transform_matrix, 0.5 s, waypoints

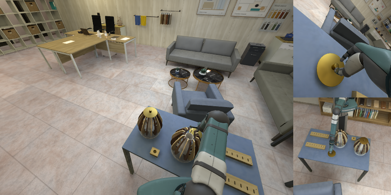R 595 -352 859, 0 0 -100, 82 -57 0, 16, tips 15 25 124, 15 69 125, 6 43 74. Base. Camera 24 168 1820, 75 -4 -66, -6 -100 0
matrix: 0.567 0.824 -0.003 0.595 0.824 -0.567 -0.001 -0.352 -0.002 -0.002 -1.000 0.859; gripper: 0.016; thumb: 0.015 0.025 0.124; index: 0.015 0.069 0.125; middle: 0.006 0.043 0.074
base: 0.000 0.000 0.000

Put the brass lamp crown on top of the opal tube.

matrix: 0.566 0.824 -0.002 0.595 0.824 -0.566 -0.001 -0.352 -0.002 -0.001 -1.000 0.832; index: 0.015 0.068 0.125; middle: 0.006 0.044 0.074
